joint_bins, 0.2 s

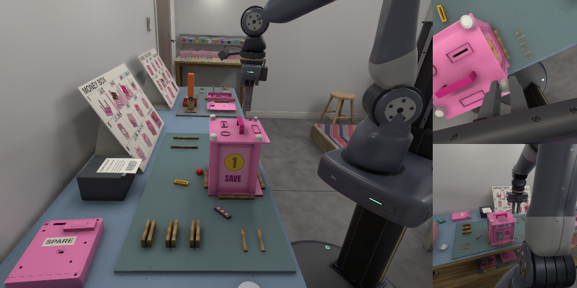R joints 45 18 99 0 63 -5, 320 -262 217, 0 0 -100, -65 -76 0, 16. Torso joints 506. Base. Camera 797 305 443, -49 -75 -44, -84 53 4

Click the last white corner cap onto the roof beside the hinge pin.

126 127 137 128 122 142 21 128 128 128 128
